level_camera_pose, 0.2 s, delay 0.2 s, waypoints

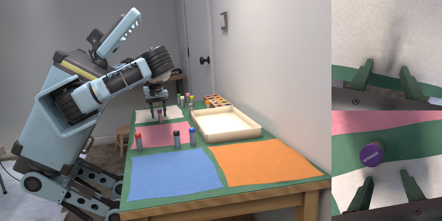R -73 353 1169, 0 100 0, -99 0 -10, 50. L -101 359 1374, 0 100 0, -100 0 -10, 49. Base. Camera 1178, -3 27 96, 99 11 0
R482588542500600500401500490050 L475590593500600500400500490049 B500500500

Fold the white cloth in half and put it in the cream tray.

R482590542499600501401499489050 L475591593499600500400499491049
